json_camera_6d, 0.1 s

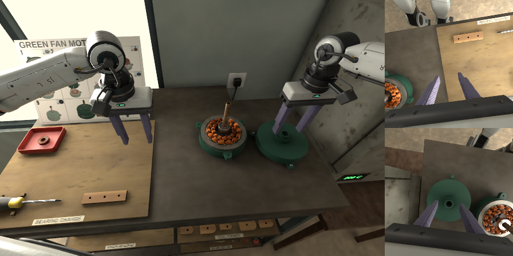R 307 2 584, 0 66 75, -100 6 -5, 68. L -159 31 532, 0 66 75, -100 6 -5, 58. Base. Head 12 49. Camera 532, 0 -66 -75
{"right": {"position": [0.307, 0.002, 0.584], "rotation": [0.078, 0.748, -0.659, -0.997, 0.058, -0.052], "gripper": 0.068}, "left": {"position": [-0.159, 0.031, 0.532], "rotation": [0.078, 0.749, -0.658, -0.997, 0.059, -0.050], "gripper": 0.058}, "base": [0.000, 0.000, 0.000], "head": [0.210, 0.851]}

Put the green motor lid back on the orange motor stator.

{"right": {"position": [0.307, 0.020, 0.605], "rotation": [0.078, 0.749, -0.658, -0.997, 0.059, -0.052], "gripper": 0.068}, "left": {"position": [-0.159, 0.031, 0.532], "rotation": [0.078, 0.749, -0.658, -0.997, 0.059, -0.050], "gripper": 0.058}, "base": [0.000, 0.000, 0.000], "head": [0.210, 0.851]}
